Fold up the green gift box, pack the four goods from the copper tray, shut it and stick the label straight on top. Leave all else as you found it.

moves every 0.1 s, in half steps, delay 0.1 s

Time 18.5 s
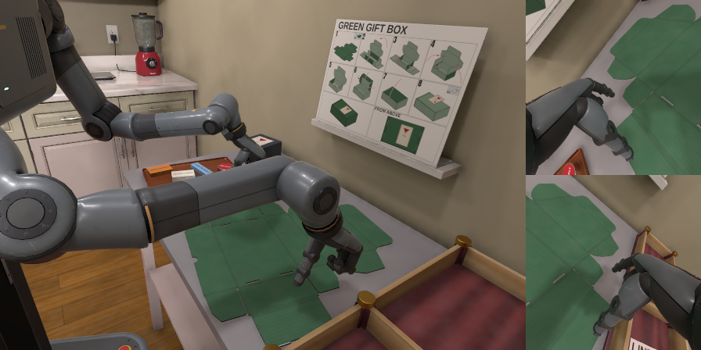C527 R534612366487599492586516549071t517487622i529605623m506544575r487540567e438557324 L494612465485599497404484476071t517513622i529395624m506457575r487460567e390575471

R500504500t500506502i499489502 L500504500t500494502i499511502
R500510500t500511502i499483500 L500510500t500489502i499517500
R498512500t500512502i499486499 L500512500t500488502i499514499
R498510500t500511499i499490492 L500510500t500489499i499510492
R500510500t500510494i500490486 L500510500t500490494i500510486
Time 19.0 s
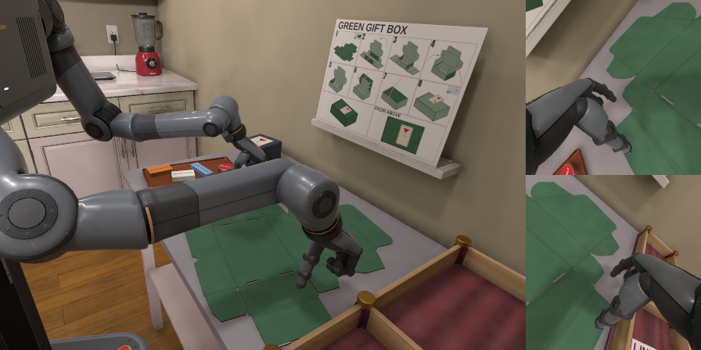C527 R534614366487599492586516549053t517497624i527589624m506544575r487540567e438557325 L494614465485599497404484476053t517503624i527411624m506457575r487460567e389575471

R500510500t500509490i499489486 L498510500t500490490i499511486
R500510502t500512485i500497493 L498512500498500500500t500488485i500503493
R500512500t500510488i500497497 L500512500t500490488i500503497
R500512500t500503501i500497498r500500499 L500510500t500497501i500503498r500500499
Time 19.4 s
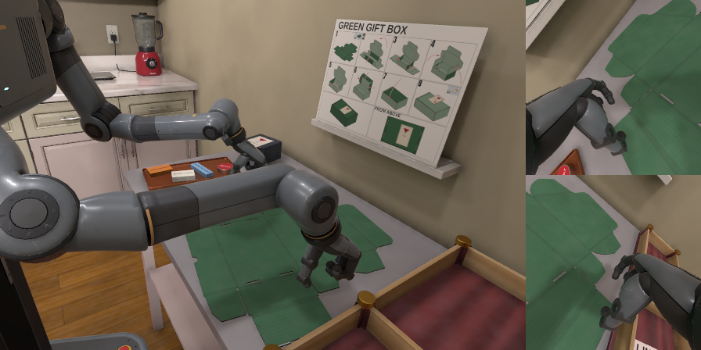C527 R534616367487599492586516549034t517510615i527577610m506544575r487540567e438557325 L494617465485599496404484476033t517489615i527423610m506457575r487460567e389575471

R500510502502500500500t500498501i500499499 L500510500t500502501i500501499
R500510500t500500499i500498499 L500510500t500500499i500502499
R498510500t501509495i500493498m500500498r500500498 L500510500t501492495i500507498m500500498r500500498
R498512500t500500498i500499501m500500501r500500501 L500512500t500500498i500501501m500499500r500500501
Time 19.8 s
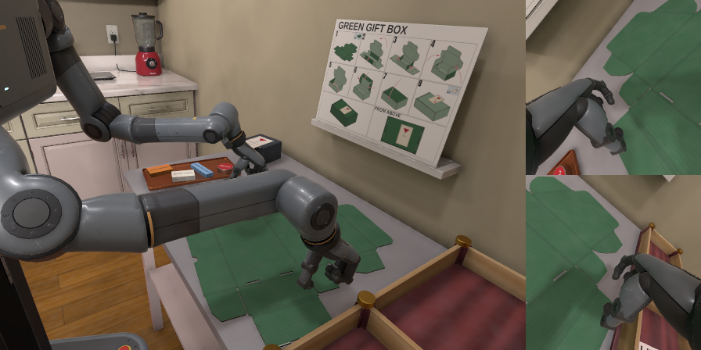C527 R534619367486599493586515549029t517514611i527576608m506544575r487540566e438558326 L494619465485599496404484476029t517486611i527424608m506457575r487460566e389575470

R500512500t500499500i500500501m500500501r500500501 L500512500t500501500i500500501m500500501r500500501
R500510500t499499499i500504501 L500510500t499501499i500496501
R500510500i500502500 L500510500500502498500i500498500
hold
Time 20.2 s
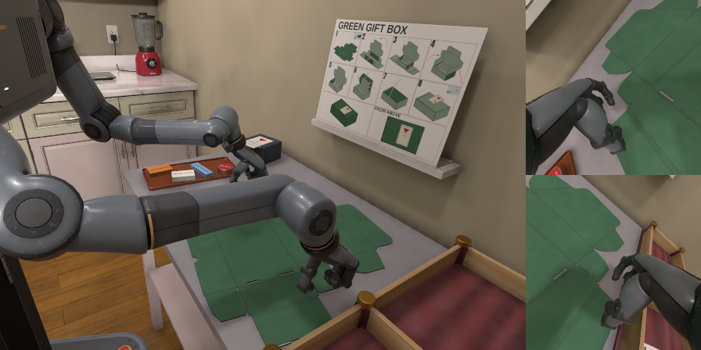C527 R534621367486599493586515549026t517516609i526574609m506544575r487540567e437558327 L494622465485599496404484476026t517484609i526426609m506456575r487460567e389576470

L500502500500500500500
hold
hold
R498522500 L500520500
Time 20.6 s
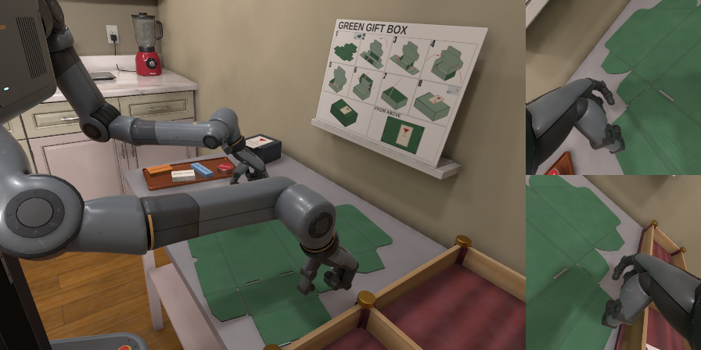C527 R534622367487599493586515549025t517518608i527575609m506544575r487540567e437558327 L494622465485599496404485477025t517482608i527425609m506456575r487460567e388576470

R496542500 L500540500
R496540501 L500540498
R500530502 L500530498
R500524500 L500524500
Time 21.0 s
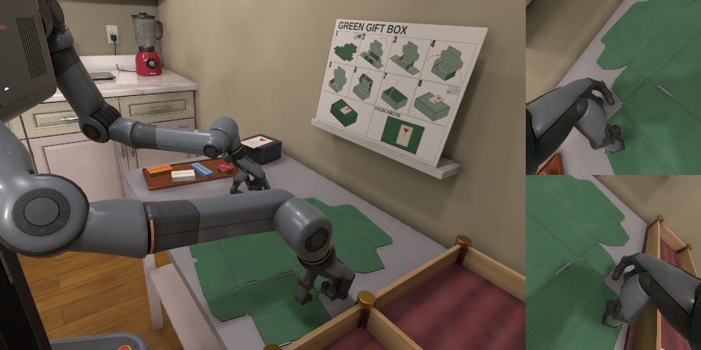C527 R533630367486599493585515550025t517518608i527575609m506544575r487540567e437559329 L494630465485599496404484477025t517482608i527425609m506456575r487460567e388576469

R500518500 L500520502
R500510500 L500510500
hold
Li500499501
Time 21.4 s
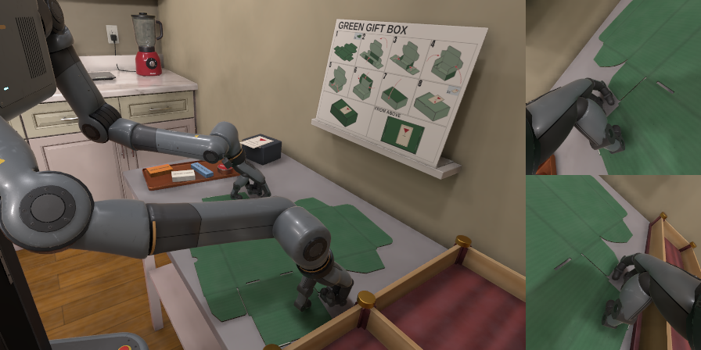C527 R533633367486599493586515549025t517518608i527575609m506544575r487540567e438559331 L494633465486599496404485476025t517482608i526426608m506456575r487460567e388576469

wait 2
R500504500 Li500498502
R500510500
hold
Ri500501501
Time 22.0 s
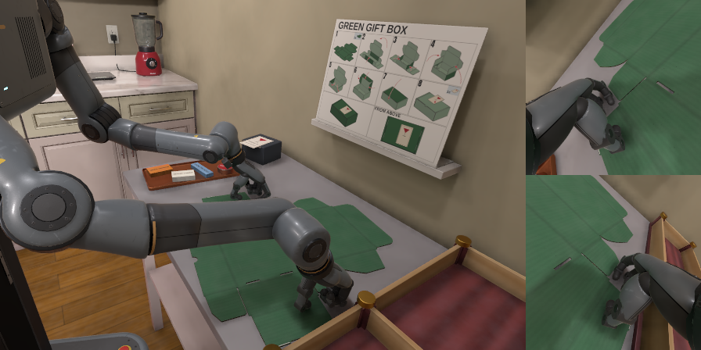C527 R533634367487599493586515550025t517518608i527574608m506544575r487540567e438559331 L494632465486599496404485476025t517482608i526426609m506456575r487460567e388576469

Li500498501
hold
R496506500i500502502 L498506500
R486502498 L489504493i500497501
R472500497 L480502485e483502508
R470502494498502502500 L479502487e484502512
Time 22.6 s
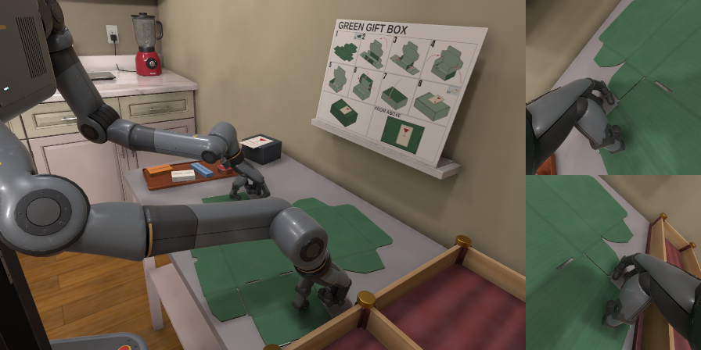C527 R531633367487599493586515549025t517518608i527576609m506544575r487540567e435561329 L492632463486599496404485476026t517482608i527423609m506456575r487460567e386576470

R473504493500504502500 L485504494500504502500
R465504490500506502500 L486504498500508502500i500500501
R451504486500510502500 L482504500500510502500i500501501
R434504484500512502500 L474504499500512502500
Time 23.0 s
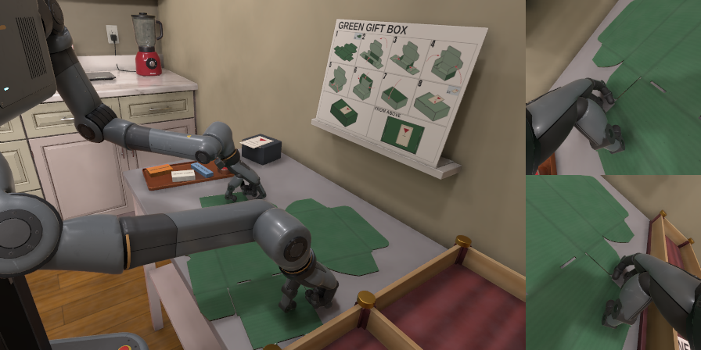C527 R525633365487599493587515546026t517518608i527576610m506544575r487540567e430563325 L490632463486599496403485480026t517482608i527423609m506456575r487460567e385576471

R420504480498514502500i500499500 L470504498500514502500i500502501
R414504479498516502500 L468504498500516502500
R412504481500516502500 L468504498500516502500i500501500
R413504483500516502500 L470504496500516502500i500501500
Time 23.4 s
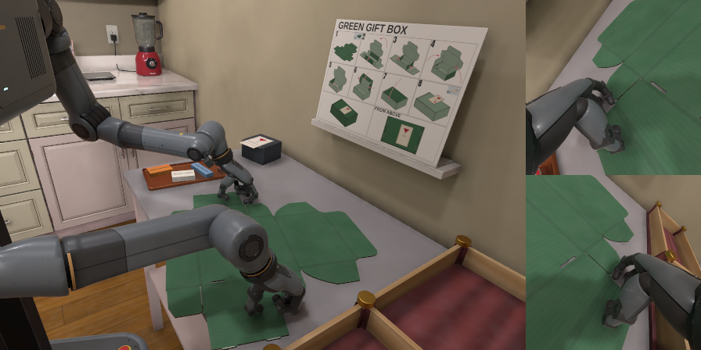C527 R505633361486599495593515535025t517518608i527575609m506544575r487540567e410570316 L483632462486599498401485492026t517482608i527425610m506456575r487460567e378577474

R417504484500516502500 L470504494500516502500
R427504485500514502500 L474504495500514502500
R439504488498510502500 L478504497500512502500
R457504493498508502500 L484504498502508502500i500500499
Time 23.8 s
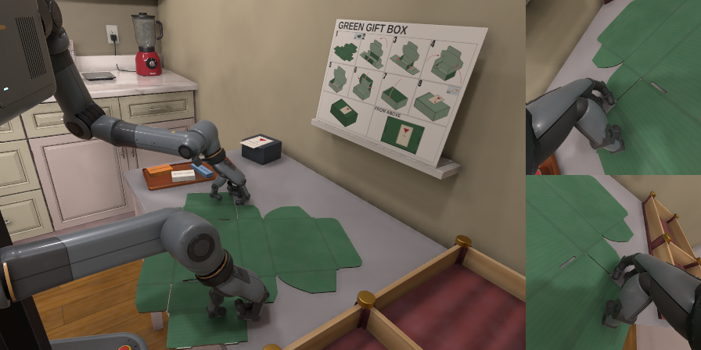C527 R491633358486599497595515526025t517518608i527575609m506544575r487540567e398572313 L478632461485599499401485501025t517482608i527425609m506456575r487460567e374577476

R472504497i500500499 L490504497500504502500
R486504498500502502500 L496504500500502502500
L498502500
Li500500501
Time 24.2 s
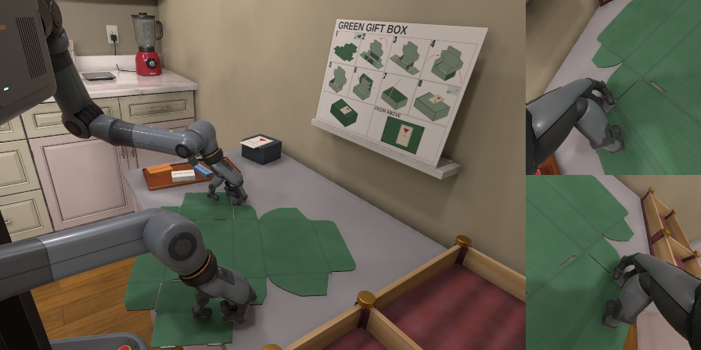C527 R486633358485599497596515523025t517518608i527575608m506544575r487540567e391572312 L477632461485599500401485504025t517482608i527425608m506456575r487460567e372576478

Ri500500501
R500498498 L500498500
R506476497 L505478505i500499501
R512456499500498500500t500497500i500503501 L506456503500500498500t500502500i500498500
R504460513502486498500t500491507i500508507 L479456475501494488500
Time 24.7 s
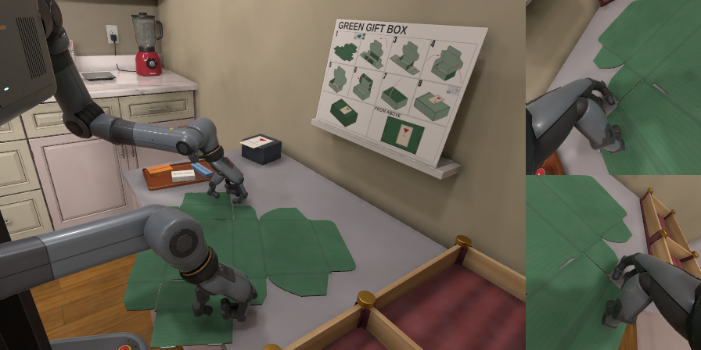C527 R487630357485599497596515523025t517518608i527575609m506544575r487540567e392572311 L477629462485599500401485504025t517482608i527425609m506456575r487460567e373576478

R490476529502472498500t500487513i501513515 L442472448505486478500
R483480536502466498500t500483515i501516514 L426480434505484472500
R483480536504464497500t500484509i501516508 L424486428504484470500
R485484536504464497500t500482502i501512502 L426496428503484472500
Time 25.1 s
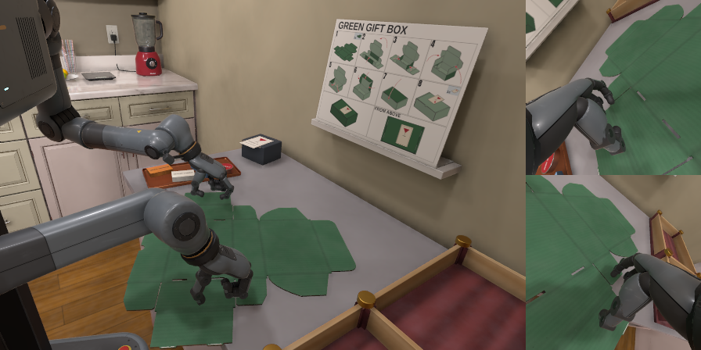C527 R485624364487599496589514543050t517502622i528593624m506544575r487540567e394570308 L466623451501600502400501494028t517484608i527423609m506456575r487460567e358577472

R487484537504466499500i501508499 L428502429505484472500e396476431
R487484537504466499500i500506498 L428504429506484470500e407468450
R487484537504466497500 L424506428504484470500e416464459
R485486536502466496500 L423506426503484472500e429464469
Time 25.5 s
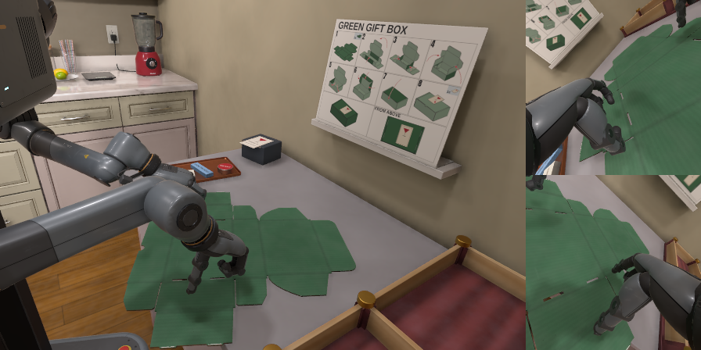C527 R482620372491599496575510565070t516487622i529604624m506544575r487540567e398567305 L451622436522597508404523482028t517484608i527423609m506456575r487460567e335573458

R483490536502466498500 L423508424503484472500e446468481
R485494536504466499500 L425510424503486472500e464476496
R483500538504466499500 L430508429501488472500
R483504536504466497500 L455504456500492482500
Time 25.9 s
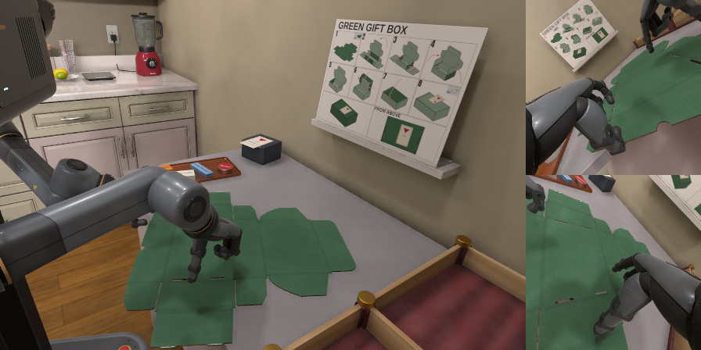C527 R479619380494600496555507583071t517487622i529606623m506544575r487540567e403565303 L435623421540591514414542472028t517484608i527423609m506456575r487460567e323566454

R481508536504466497500 L484502484
R481508536504466499500
R481508538504466499500
R481508538504466499500
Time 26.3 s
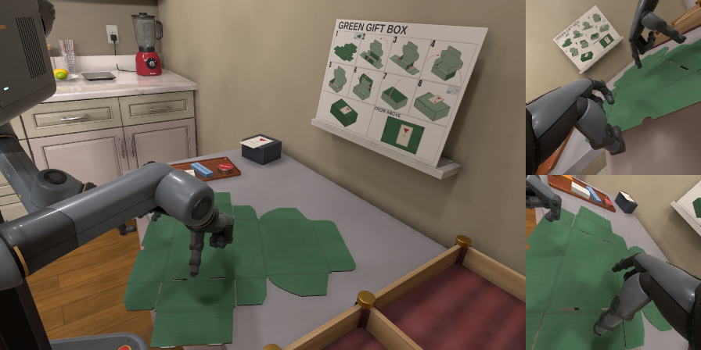C527 R475620388497600497531503595071t517487622i529606623m506544575r487540567e408564303 L432624417544588516417547470028t517484608i527423609m506456575r487460567e322566454

R481508536504466497500
R481508536504466497500
R482508534502468498500
R489506521502482498500
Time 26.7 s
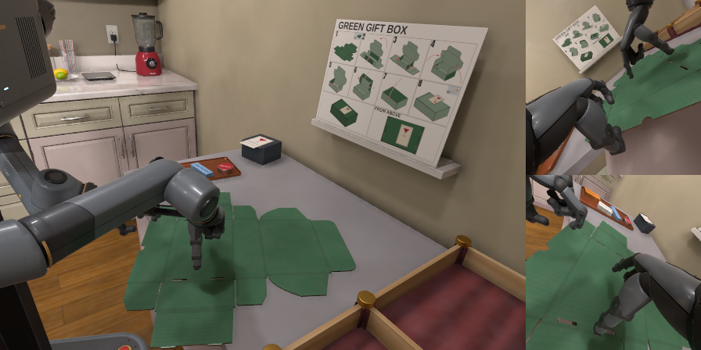C527 R471622396500600500506500600071t517487622i529606623m506544575r487540567e414563306 L431624417544588515417547470028t517484608i527423609m506456575r487460567e322566454

R497502506502494500500
R498500500
hold
R500502500 L500504500
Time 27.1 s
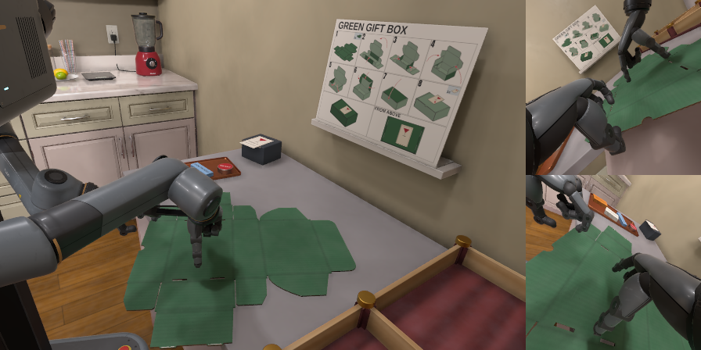C527 R470623398500600501500499600071t517487622i529606623m506544575r487540567e416563307 L431624417544588515417547470028t517484608i527423609m506456575r487460567e322566454

R500518498 L502524502
R500534498 L504544502
R500534500 L508546503
R500526500 L512538501
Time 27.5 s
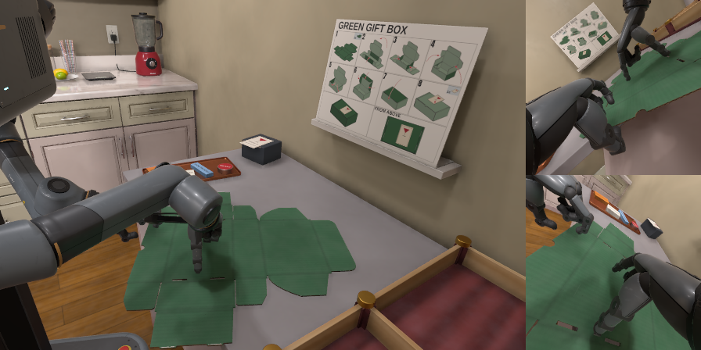C527 R470627398499600501500499600071t517487622i529606623m506544575r487540567e415564308 L432630417544588515417547470028t517484608i527423609m506456575r487460567e325567455

R500520498 L520524502
R498518498 L526506503
R498514498 L522484503
L516468502e498500502
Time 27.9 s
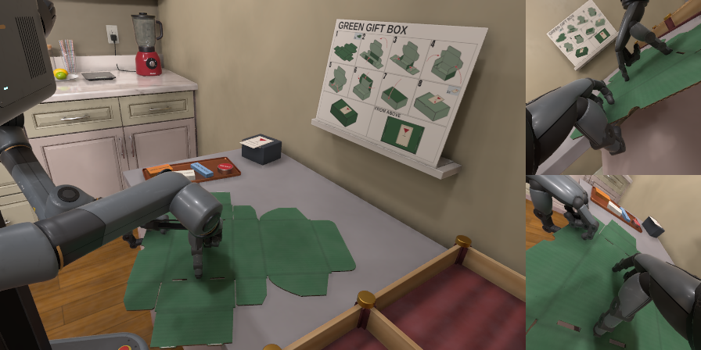C527 R470630398500600501500499600072t516486621i529606623m506544575r487540567e415564309 L436634418544588515417547470028t517484608i527423609m506456575r487460567e329570455

Rt501502501i500499501 L516458502500498500500e501502508
L522454503500496500500e504502502
L532452504500494500500t501499500e516508500
Rt501502501i500499500 L540452503500492500500t501498499e527514497
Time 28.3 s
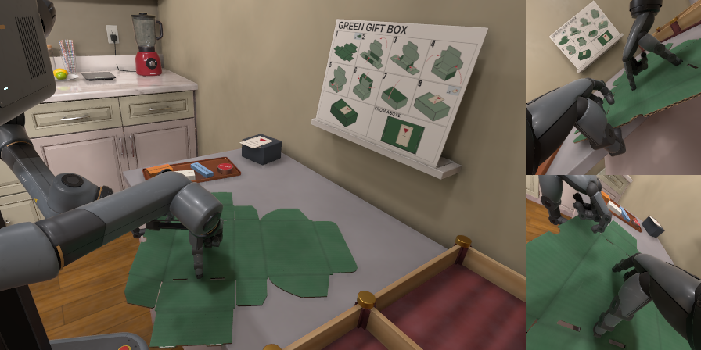C527 R470630398500600501500499600073t516486621i529606623m506544575r487540567e415564309 L441624419544588517418547468029t516486608i527423609m506456575r487460567e331571456

L546458502500490498500e538520501
Rt502503501 L552464504503490494500t502497499e553524509
Rt503504502 L554476505505490491500e561524512
Rt503505502i500498500 L552486504506490487500e558520503
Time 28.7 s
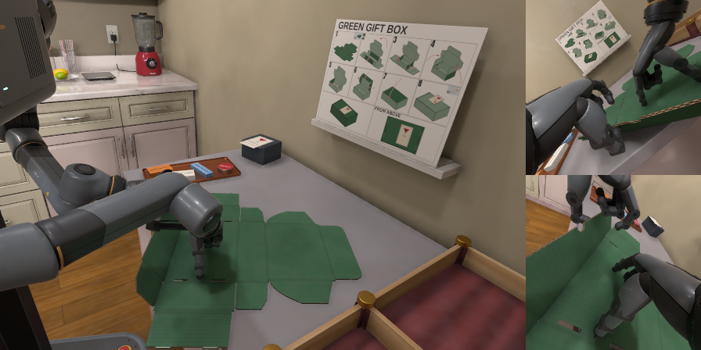C527 R470630398500600501500499600075t515484621i529606623m506544575r487540567e415564309 L451617420546586522422551463028t516484608i527423609m506456575r487460567e341575457

Rt504506503i500497501 L548496504508492483500t502498499
Rt504508503i500495502 L544502501508494481500
Ri499493502 L538508503506496487500
Rt503509503i499491502 L526510501502502496500t503499499
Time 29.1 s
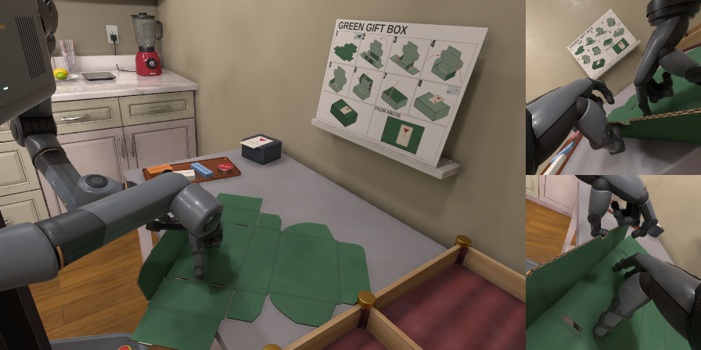C527 R470630398500600501500499600074t517484621i529606623m506544575r487540567e415564309 L459617421554579528430561463027t516483607i527423609m506456575r487460567e349578457

Ri499491502 L492498499499512506500
Rt503509503i499490503 L454486498497524512500e440482533
Ri499489503 L435492506494530513500e425470551
Rt503510503i499487503 L433506520496530514500t501500500
